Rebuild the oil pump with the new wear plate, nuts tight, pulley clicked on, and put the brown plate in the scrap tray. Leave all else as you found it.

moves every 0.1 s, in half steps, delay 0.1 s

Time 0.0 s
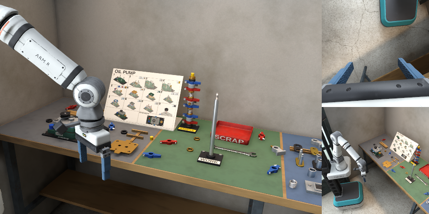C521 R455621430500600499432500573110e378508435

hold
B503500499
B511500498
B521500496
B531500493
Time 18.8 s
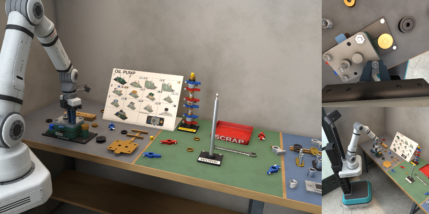C521 R399646567500600499579500439016e386515509

R502500501500470500500
R502500501500494500500
hold
R502500501500502500510
hold
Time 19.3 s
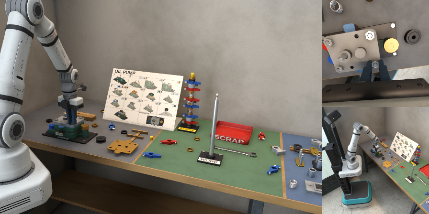C521 R399646567500600500591500458016e386515509

hold
hold
R500500500500508500500
R498500499500548500500
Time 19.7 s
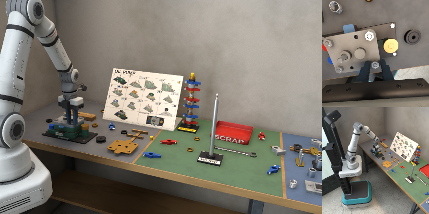C521 R400646567500600500590500457026e386515509

R500500500500592500500
R500498500500618500500
R500498500500622500500
R500500500500622500500
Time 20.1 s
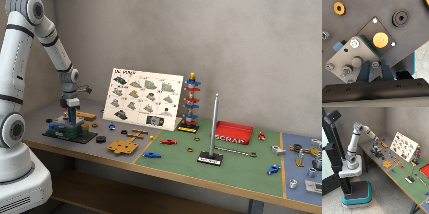C521 R400646567500600500546500411026e386515509

R500500500500622500500
R500500500500624500500
R498500499500624500500
R498500499499622502500
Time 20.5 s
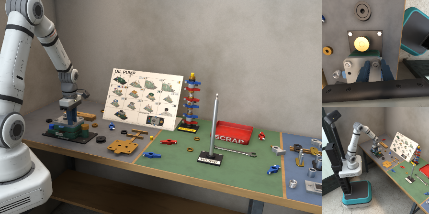C521 R400646567500600500462500408026e385515509

R500500500499622502500
R503500500499622502500
R501500498500622500500
R500500500500622500500
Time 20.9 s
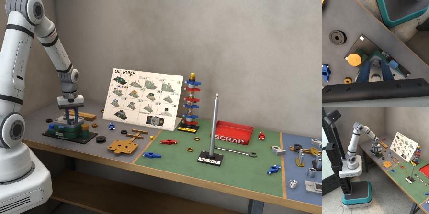C521 R400646567500600500405500469026e386515509

R500498500500622500500
R500500500499622502500
R500500500499624502500
R500500500499624502500
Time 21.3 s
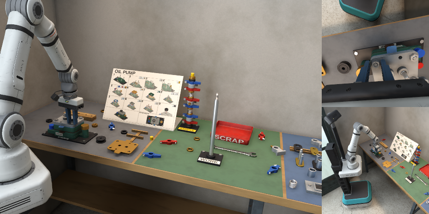C521 R400646567500600500415500553026e386515509

R500498500500622500500
R498500499500622500500
R498500499500622500500
R500500500499622502500
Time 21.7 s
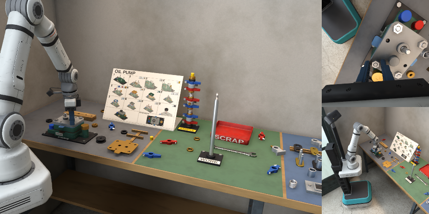C521 R400646567500600500487500599026e386515509

R500498500500622500500
R500500500500622500500
R500500500500614500500
R500500500500576500500
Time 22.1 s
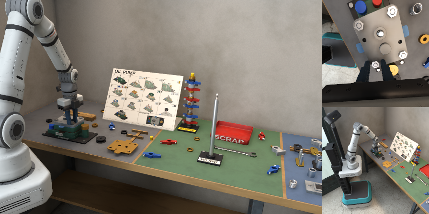C521 R400646567500600500567500575026e385515509

hold
hold
hold
R500500500500500500474
hold
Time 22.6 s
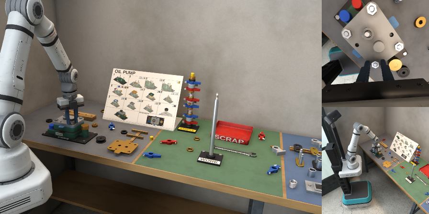C521 R400646567500600500582500558026e385515509

hold
hold
hold
hold
R500500500500492500500
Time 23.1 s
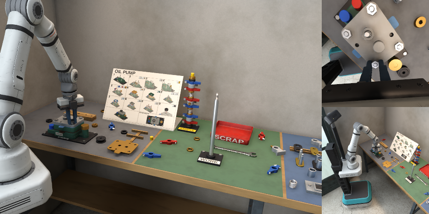C521 R400646567500600500582500557016e385515509

R500500500500452500500
R500500500500408500500
R500500500500382500500
R500500500500378500500
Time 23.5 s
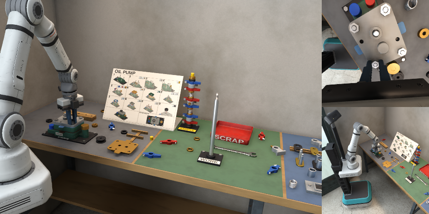C521 R400646567500600500559500581016e385515509

R500500500500378500500
R500500500500378500500
R500500500500376500500
R500500500500376500500
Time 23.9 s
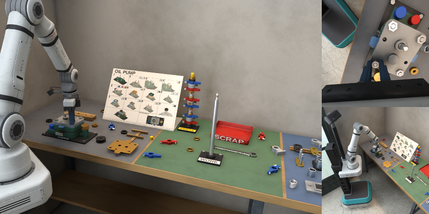C521 R400646567500600500477500597016e386515509

R500500500500378500500
R501500498501378498500
R501500498501378498500
R501500498500378500500
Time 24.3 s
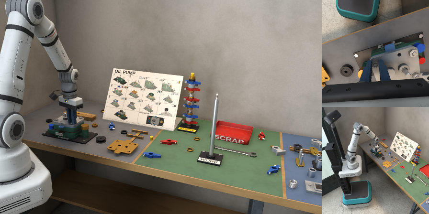C521 R400646567500600500410500545016e385515509

R501500498500378500500
R501500498500376500500
R501500498500376500500
R501500498500378500500
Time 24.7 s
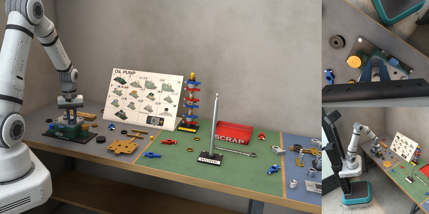C521 R399646567500600500408500460016e385515509

R501500498500378500500
R501500498500378500500
R501500498503376500500
R501500498503376500500
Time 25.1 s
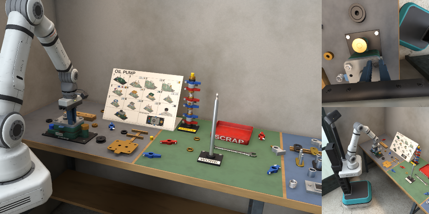C521 R399646567500600500472500404016e385515509

R501500498500378500500
R501500498500378500500
R501500498501378498500
R500500500501386498500
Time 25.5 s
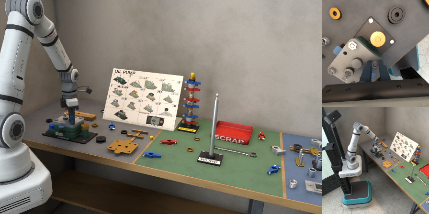C521 R399646567500600500555500417016e386515509

R500500500500426500500
R500500500500470500500
R500500500500494500500
hold
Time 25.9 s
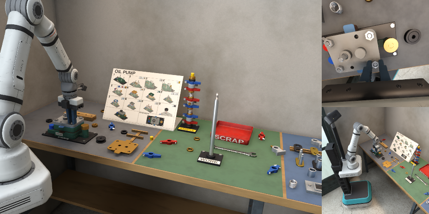C521 R399646567500600500591500458016e385515509

R500500500500500500510
hold
hold
hold
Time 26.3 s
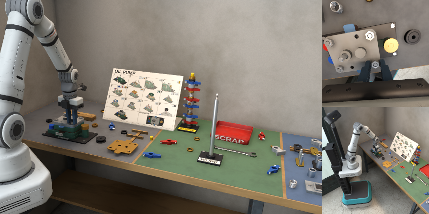C521 R399646567500600500591500458026e385515509

R500498500500508500500
R500498500500548500500
R500500500500592500500
R500500500500618500500
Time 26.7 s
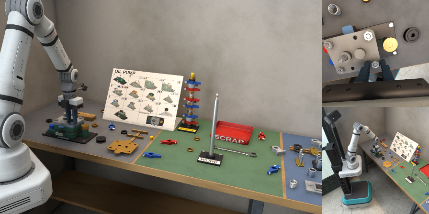C521 R399646567500600500585500447026e385515509

R501500498500622500500
R501500498500622500500
R500500500499622502500
R500500500499624502500
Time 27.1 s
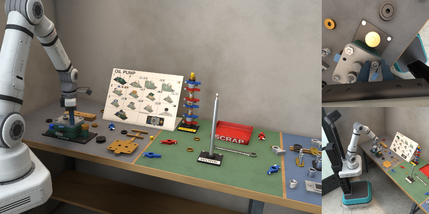C521 R400646567500600500516500401026e385515509

R500500500500624500500
R500500500500622500500
R500498500500622500500
R500500500499622502500
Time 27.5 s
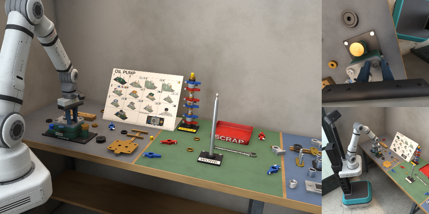C521 R400646567500600500434500425026e385515509

R500500500499622502500
R500500500499622502500
R500498500500622500500
R500498500500622500500
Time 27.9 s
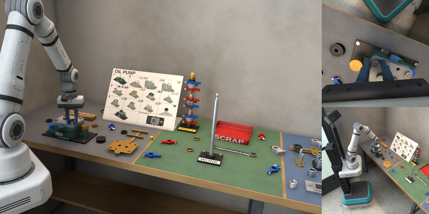C521 R400646567500600500400500501026e386515509

R500500500500622500500
R500500500499624502500
R500500500499624502500
R500500500500622500500
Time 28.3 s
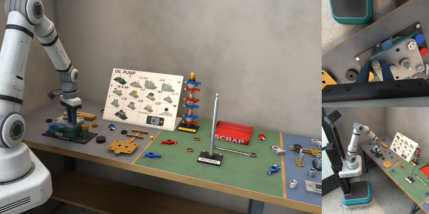C521 R400646567500600500437500578026e385515509

R500500500500622500500
R498500499500622500500
R500500500499622502500
R500500500500622500500
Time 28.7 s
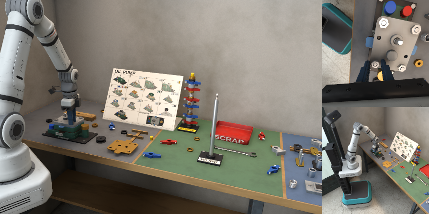C521 R400646567500600500519500598026e385515509

R500500500500616500500
R498498499500574500500
R500498500500530500500
hold
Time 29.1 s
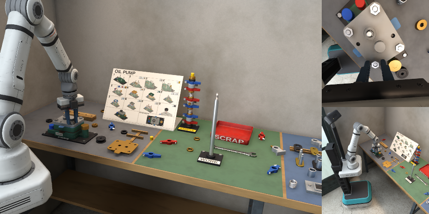C521 R400646567500600500581500559026e385515509

R500500500
R500500500500498500474
hold
R500500500500500500500
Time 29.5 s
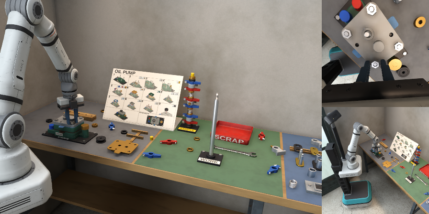C521 R400646567500600500582500558026e385515509

hold
hold
hold
R500500500500492500500
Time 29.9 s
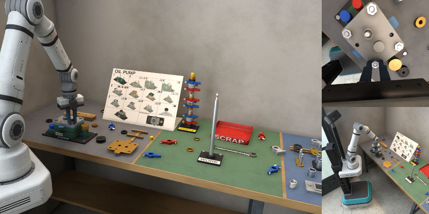C521 R400646567500600500582500558016e385515509

R500500500500452500500
R500500500500408500500
R500500500500384500500
R500500500500378500500
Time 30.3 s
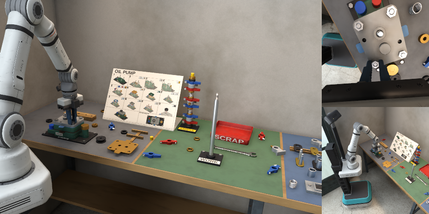C521 R400646567500600500550500586016e385515509

R500500500500376500500
R500500500500376500500
R500500500502378501500
R500500500502378501500
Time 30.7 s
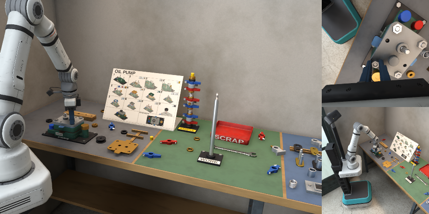C521 R400646567500600500466500594016e385515509

R500500500500378500500
R500500500501378498500
R501500498503378500500
R501500498500376500500
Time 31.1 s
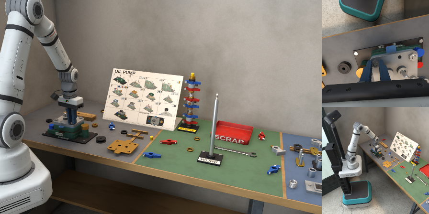C521 R400646567500600500406500535016e385515509

R501500498500376500500
R501500498501378498500
R501500498501378498500
R501500498501378498500
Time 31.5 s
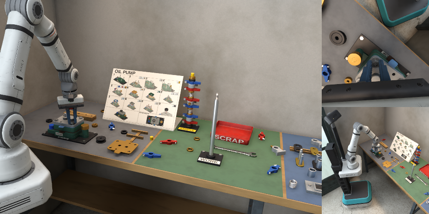C521 R399646567500600500413500450016e385515509

R501500498501376498500
R501500498501376498500
R501500498501378498500
R501500498501378498500
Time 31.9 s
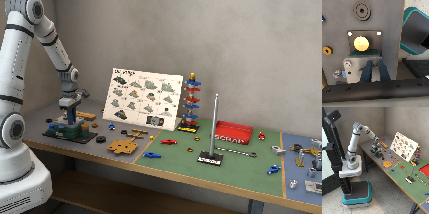C521 R399645567500600500483500402016e385515509

R501500498501378498500
R501500498501376498500
R501500498501376498500
R500500500500386500500
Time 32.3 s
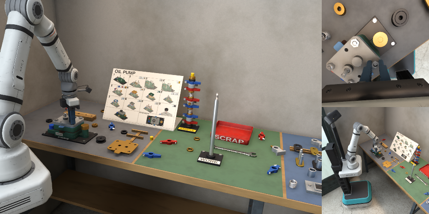C521 R399645567500600500564500423016e385515509

R500500500500426500500
hold
R500500500500494500500
hold
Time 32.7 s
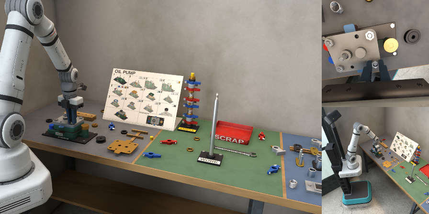C521 R399645567500600500591500458016e385515509

hold
R500500500500500500510
hold
hold
hold
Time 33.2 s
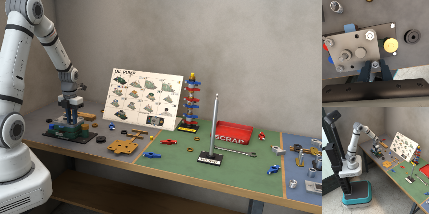C521 R399645567500600500591500458026e385515509

R500500500500508500500
R500500500500548500500
R500500500500594500500
R501500498500618500500
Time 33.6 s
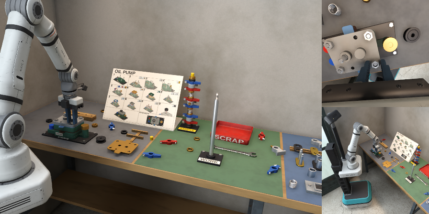C521 R399646567500600500585500447026e385515509

R501498498500622500500
R500498500500622500500
R500500500500622500500
R500500500500622500500
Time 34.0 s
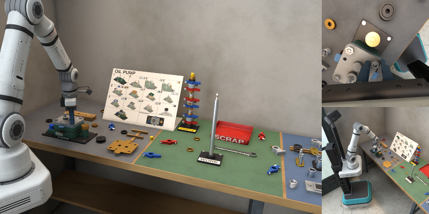C521 R400645567500600500516500401026e385515509

R500500500499622502500
R500500500499624502500
R500500500499624502500
R500500500500622500500
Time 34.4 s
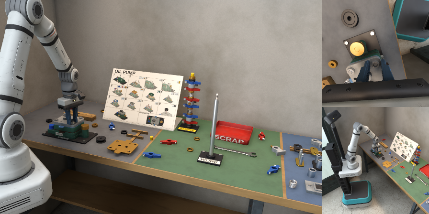C521 R400645567500600500434500425026e386515509

R500500500500622500500
R500500500500622500500
R500500500499622502500
R498498499499622502500
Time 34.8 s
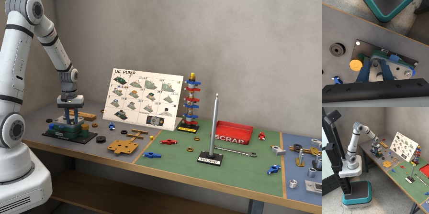C521 R400646567500600501400500502026e385515509

R500500500499624502500
R500500500500622500500
R500500500500622500500
R500498500500622500500
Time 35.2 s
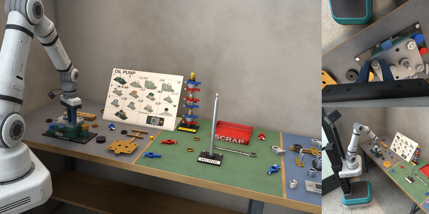C521 R400646567500600500437500578026e385515509

R500500500499624502500
R500500500499622502500
R500500500500622500500
R500498500500622500500
